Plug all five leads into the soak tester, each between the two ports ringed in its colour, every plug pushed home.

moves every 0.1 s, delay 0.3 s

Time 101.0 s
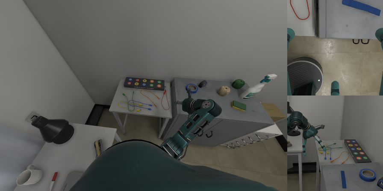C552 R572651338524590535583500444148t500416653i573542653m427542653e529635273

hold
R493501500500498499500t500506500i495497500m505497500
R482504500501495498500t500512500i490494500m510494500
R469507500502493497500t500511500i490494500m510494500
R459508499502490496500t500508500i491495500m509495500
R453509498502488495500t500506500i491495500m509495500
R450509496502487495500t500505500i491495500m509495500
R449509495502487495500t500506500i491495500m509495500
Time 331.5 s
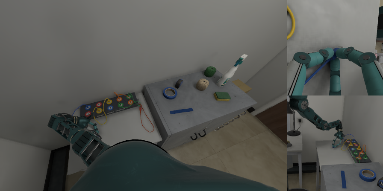C552 R414679306557576468490467406007t500488653i509505651m489507653e436618276

Rt500512494i491495495m516491491
R500500500i490494495m517490490
R500499500t500514493i489494494m518490489
R500495500t500515492m519489488
R500492500t500516491i490495494m520488486
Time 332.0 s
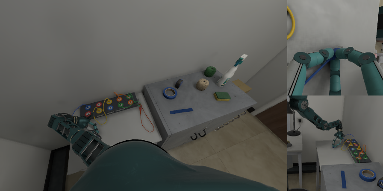C552 R414679306557576468490467406006t500488652i508505651m489506653e436618276

R500488500m521487486
R500487500t500517490m522487484
R501491500t500518489i491495494m523486483
Rt500519489i490495494m523485483
Rm523485483
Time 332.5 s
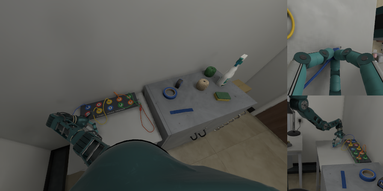C552 R414674306557576468490468406003t500489652i505503649m489506653e437619275

Ri491495495m523485483
R500499500501500500500m523485483
R500496502505500501500t499519489i492496495m523485483
R501494505509499503500t499519489m523484483
R504492509512500505500t499519489i492496496m523484483
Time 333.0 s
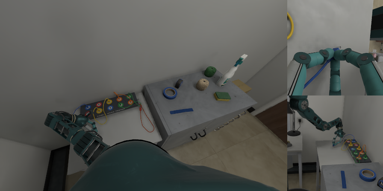C552 R414673306557576468490468406003t500489652i505503649m489506653e437619275

R507490512515501506500t499519489i492496496m523484482
R511488514516503507500t499519489i493496496m522483482
R515489514515505508500t499519488i493497496m522483482
R519491516514508509500t499519488m522483482
R520492517513510510500t499519489i493497497m522483482
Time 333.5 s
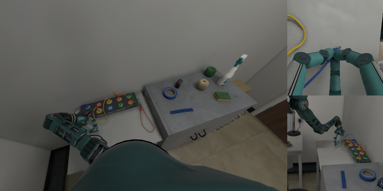C552 R416668312548586487491490401003t500489652i505503650m489506653e444628271

R521492518512510510500t499519489i493497497m522482482
R520493517512510510500t499519489i493497497m522482482
R518494517513510510500t499519488i493497496m522482481
R516494517513510509500t499519488i493497496m522482481
R513494518514510509500t499520488i493497496m522482481
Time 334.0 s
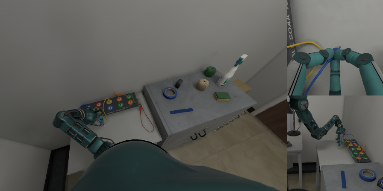C552 R427664321530595502473511404003t500489652i505503650m489506653e455636269

R510495520514510509500t499520488i494497496m522482481
R507496521513510509500t499520488m522482481
R505497522513509510500t498520488i494497497m522481481
R504498521513507512500t498520488i494497497m522481481
R503500521513506513500t498520488i494497497m522481481
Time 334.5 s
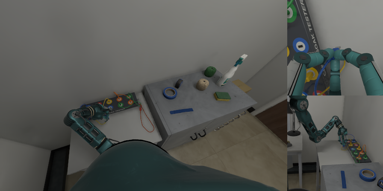C552 R433661333514596524451528418003t500489652i505503650m489506652e462639268

R502501520512504514500t498520488i494497497m522481481
R500501520512503515500t498520488i494497497m522481481
R499502519512503514500t498520488i494497497m522481481
R498503517511502513500t498520488m522481481
R498503514509501511500t498520488m522481481
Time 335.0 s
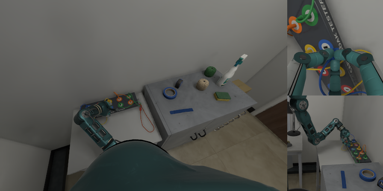C552 R433661344495590544437531429003t500489652i505503650m490506652e469642266

R498502510506500508500t498520488i494497498m522481481
R499501506503500505500t498520488i495498498m522480481
Rt498520487i495498497m522480480
Rt498520488i495498497m522480480
Rt498520488m522480480
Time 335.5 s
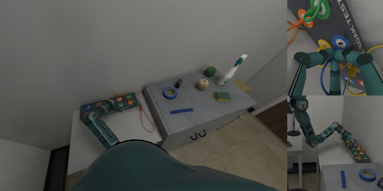C552 R432662351481581556430529435003t500489652i505503650m490506652e474644263

R500501499t498520488m522480481
R500503500t498520488m522480481
R500506500t498520488m522480481
R500506500500499500500t498520488m522480480
R500505500t498520488m522480480
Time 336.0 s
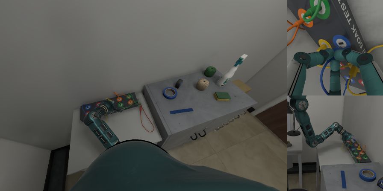C552 R432663351481581556430529435003t500489652i505503650m490506652e474644263

R500504500t498520488m522480481
R500503500t498520488m522480481
R500503500t498520488m522480481
R500503500t498520488m522480480
Rt498520488i495498498m522480480
